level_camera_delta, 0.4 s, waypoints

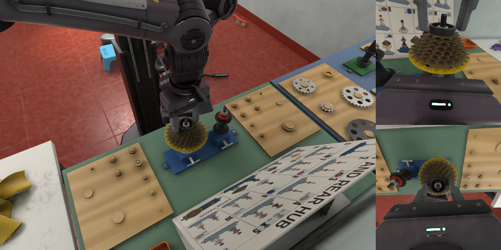R -5 468 366, 0 100 0, -85 0 -53, 54. L -4 554 368, 24 21 -95, -97 0 -25, 24. Base. Camera 653, 0 80 61, 100 0 0

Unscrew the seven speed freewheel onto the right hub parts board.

R501500500500500500460 L500500500500500500477 B500500500
